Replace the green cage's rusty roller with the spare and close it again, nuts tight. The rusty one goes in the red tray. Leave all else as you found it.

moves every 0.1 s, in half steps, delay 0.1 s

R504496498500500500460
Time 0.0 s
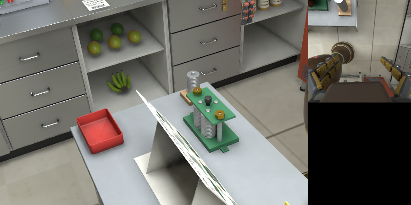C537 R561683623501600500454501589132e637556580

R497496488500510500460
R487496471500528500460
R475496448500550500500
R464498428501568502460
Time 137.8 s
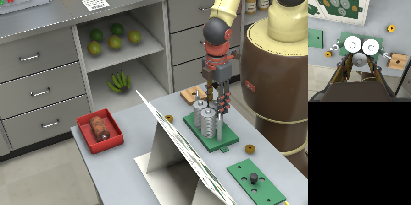C537 R532717530500600500442500581047e578569584

R501490502
hold
hold
hold
R502496504498500501510
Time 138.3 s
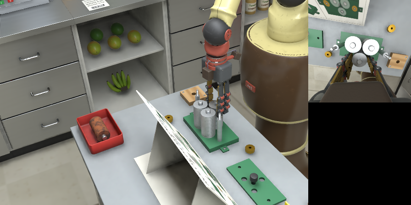C537 R532716530500600500442500581047e579569584

R502506505500498500500
R502508504
hold
hold
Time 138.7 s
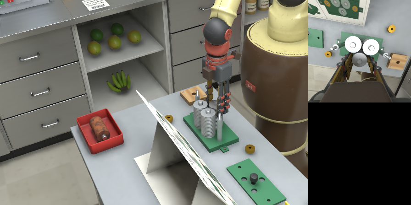C537 R532717530500600500441500581047e578569584

hold
hold
hold
hold
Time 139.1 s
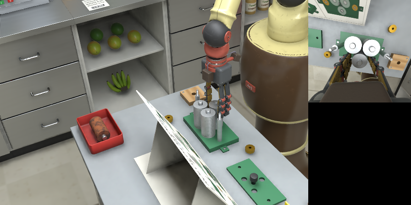C537 R532718530500600500441500581057e578570583

R502496504
R502496504
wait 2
R502476504
R502452504
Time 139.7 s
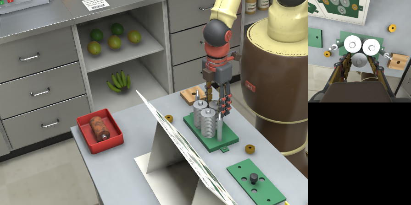C537 R532718530500600500441500581057e578570583

R502428504
R504416500
R506422484500502500500
R511440467499502498493
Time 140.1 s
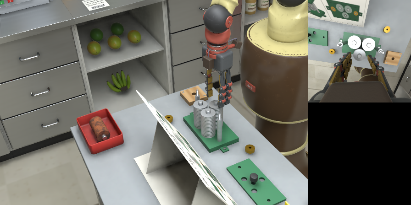C537 R533704530500600500441500581057e584564590

R518464442499504498500
R524482420502506499500
R529494406502506499500
R531496401497506499500
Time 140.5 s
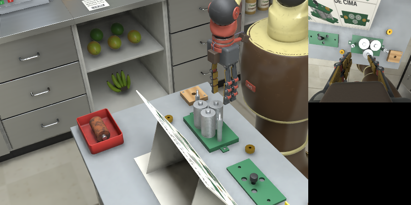C537 R536696518500600500444500583055e586563586

R532496405497508499500
R530494406497508499500
R531494403497506499500
R531498401498506501500
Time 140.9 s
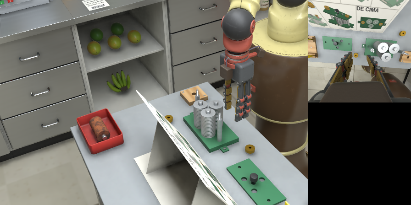C537 R543696495500600501448499586050e585569573

R529506402496508502500
R528516409497508499500
R523534424497508499500
R519556444497508499500
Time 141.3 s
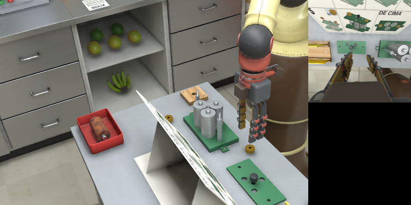C537 R549698473500600501453499588050e585577559

R511574467496508500500
R505578482496506500500
R503566497498504501500
R501544502498504501500
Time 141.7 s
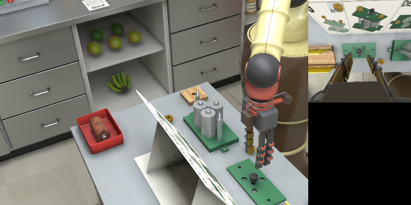C537 R552713464500600501458500591050e584588548

R500520504
hold
hold
hold
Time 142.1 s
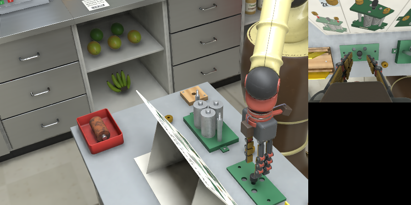C537 R552720464500600500460500591050e583591546

R501514502500498500490
R498532501
R499542503
R499540503498500501500
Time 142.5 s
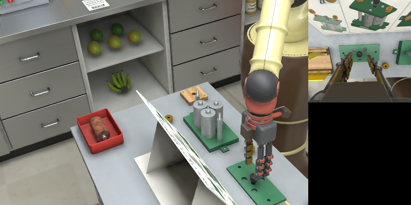C537 R552723464500600500459500591050e583593545

R500536504
R502528504498500501471
R501514502
R501502502
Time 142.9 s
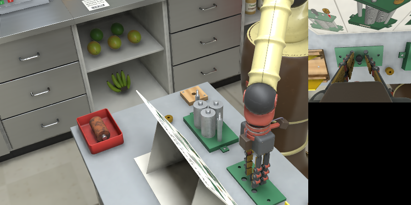C537 R552732464500600500459500591037e582597542

hold
hold
R502476504
R502454504
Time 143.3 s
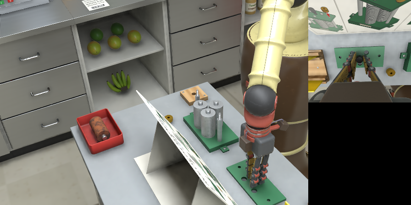C537 R552733464500600500459500591023e582598542

R501422502
R502404504
R500392504
R498394510
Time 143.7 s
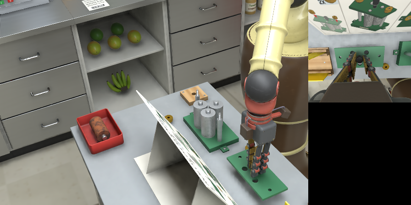C537 R552719464500600499459501591022e584590547

R491404524
R484416542
R476436565
R468454580
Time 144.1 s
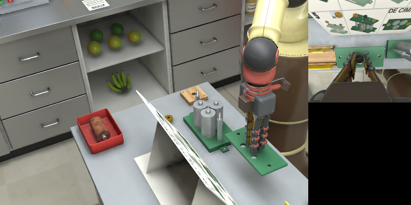C537 R550700469500600499459501591022e585579556

R463476590
R461490596
R462496598
R461494596
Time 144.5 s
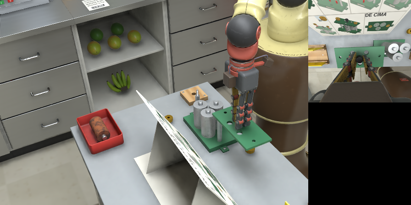C537 R542694487500600499459501591022e584571569

R461494596
R462494598
R462496598
R464494592
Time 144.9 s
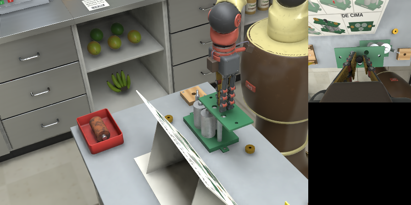C537 R533695508500600499459501591022e583566581

R469496579
R477500561
R486508537
R493516518
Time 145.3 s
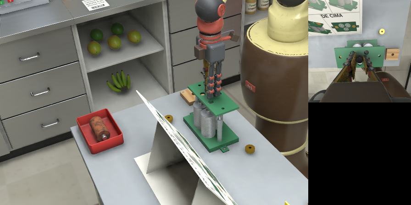C537 R526695525500600499459501591022e582563590

hold
R500500504
R502494504
hold
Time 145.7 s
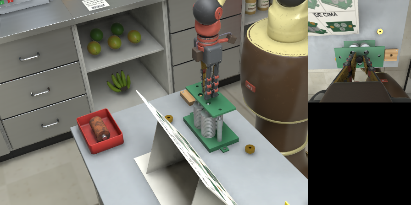C537 R525698527500600500459500591022e581564589

hold
R501500502
R500504500
R501506502
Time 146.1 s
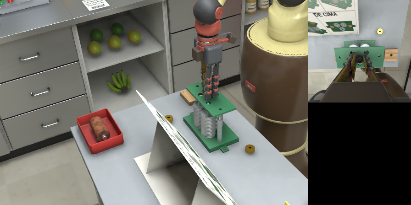C537 R525698527500600499459501591022e581564589

R501506502
R502506504
R502506504
R502506504
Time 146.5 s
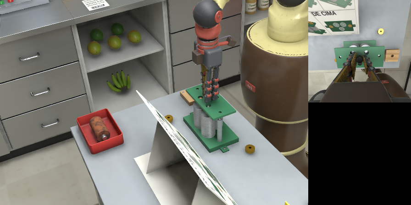C537 R525701526500600499459501591022e580565588

R502506504
R502504504
R501504502
R502506504
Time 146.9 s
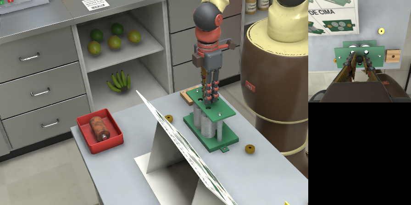C537 R525703527500600499459501591022e580566587

R502508504
R503504503
R503504503
R502502504
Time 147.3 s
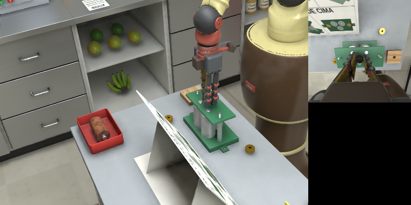C537 R525706526500600499459501591022e579567586

hold
hold
R501496502
hold
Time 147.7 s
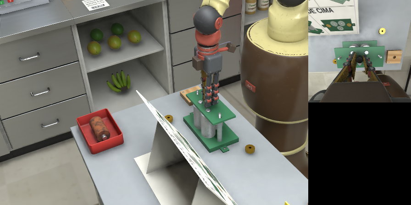C537 R525706526500600499459501591022e579567586

hold
hold
R502498504500500500518
R502502505
hold
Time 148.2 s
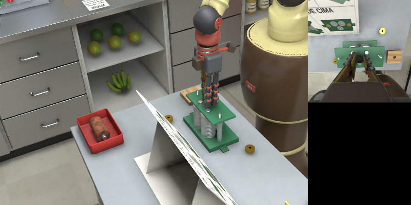C537 R525706526500600499459501591022e578567586

hold
hold
hold
hold
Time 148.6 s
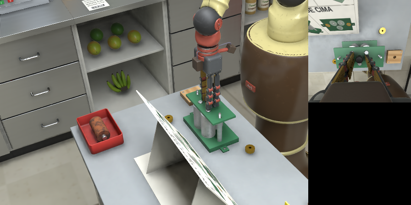C537 R525706527500600500459500591039e578567586

hold
R501476502500484500510
R499454503500466500500
R494446507501458502500
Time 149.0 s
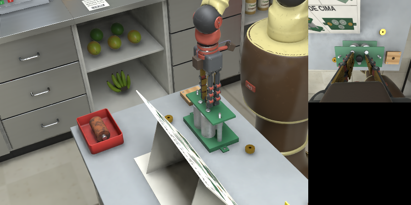C537 R525703526500600500451500587040e579566587

R486454513501454502500
R464472522500448500500
R439488531500442500500
R420498542500432500500
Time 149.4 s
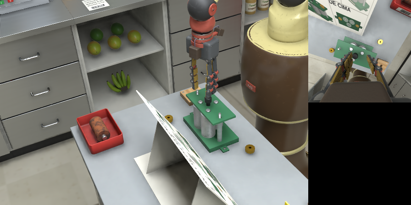C537 R519696530500600500422500563050e580564590

R409500547501420502500
R410512549501410502500
R418528547501404502500
R436554537502402504500
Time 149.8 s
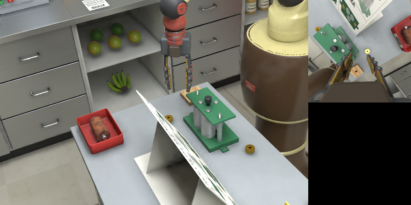C537 R500698539501600499400501506050e570567591

R454574525502402504500
R478588514502410504500
R492588506500420504500
R502572504499440503500
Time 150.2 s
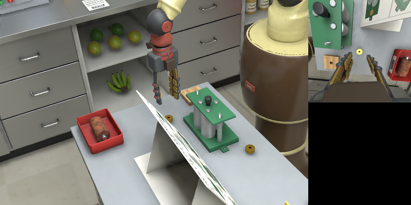C537 R491715543501600500420501440050e558575588

R503550503499460503500
R503522503499480503500
R503504503
hold
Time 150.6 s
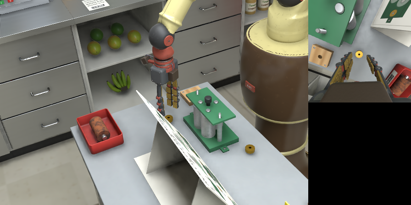C537 R491724543500600500439500421050e554581585

R501498502500500500500
R501502502500500500494
R502514504500504500500
R504526505500508500500
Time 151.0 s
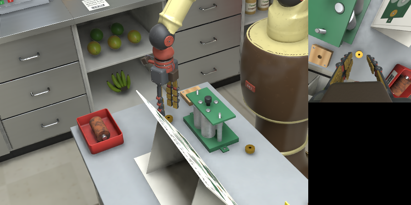C537 R491725543500600500438500421050e554581585

R503534503500508500500
R501536502498506501500
R502532504
R502526504500500500476
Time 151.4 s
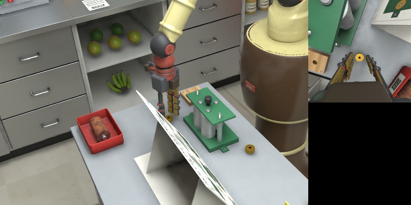C537 R491733544500600500434500425044e551585583

R501514502
hold
hold
hold
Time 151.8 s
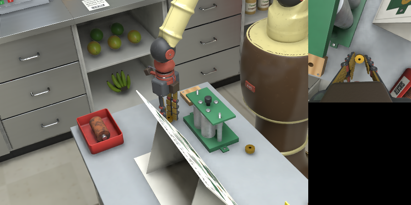C537 R491737543500600500434500424030e549588582

R502478504500492500500
R502454504500482500500
R502426504498470501500
R502410504500462500500
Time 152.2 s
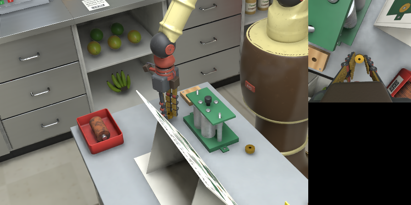C537 R492730544500600500442500419029e551585583

R503398503500456500500
R507398501500452500500
R519402503502448499500
R535412504502444499500
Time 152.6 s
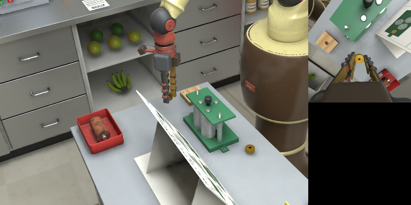C537 R493709544499600499473499404029e560574589

R560432506502444499500
R579452506502446499500
R590472506499448498500
R591488508499454498500
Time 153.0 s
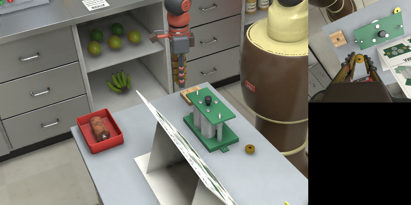C537 R507697545499600500514500401029e573565595

R576502508501462497500
R557510505501468497500
R532518503499476498500
R514524502499482498500
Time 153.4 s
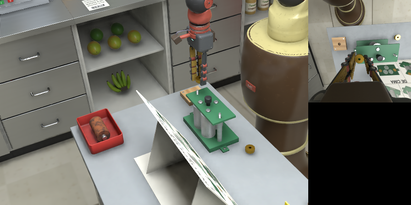C537 R521698546500600500541500409029e583561599

R503516503500490500500
R502504504
hold
hold
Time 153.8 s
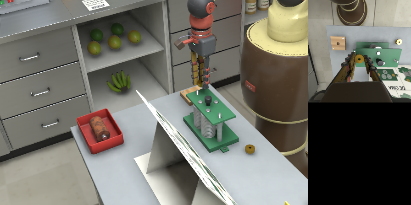C537 R522701546500600500547500412029e582562598

hold
hold
hold
hold
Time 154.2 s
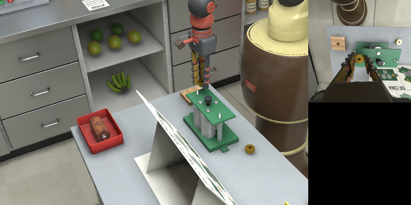C537 R522701546500600500547500412029e582562598

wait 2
R498496501
R495496498
R492496497
R490496498
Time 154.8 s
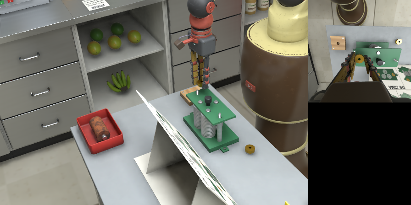C537 R522701545500600500547500412029e582562597

R490496498
R493498499
R495500498
R495500498
